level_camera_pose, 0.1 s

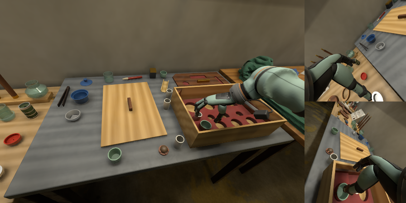R 224 336 302, 0 100 -1, -90 0 45, 53, tips 12 6 105, 18 72 106, 3 72 105. L -437 277 181, 1 100 0, 24 0 -97, 81, tips 13 10 103, 18 -89 104, 3 -90 105. Base. Head -14 26. Camera 468, 5 67 74, 100 -7 0
R556584326500600499410500545053t500500500i500500500m500500500 L391569295501600500524500403081t500500500i500500500m500500500 B500500500 E500500

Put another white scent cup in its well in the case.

R545582320499600499408500539047t501504500i500498500m500498500
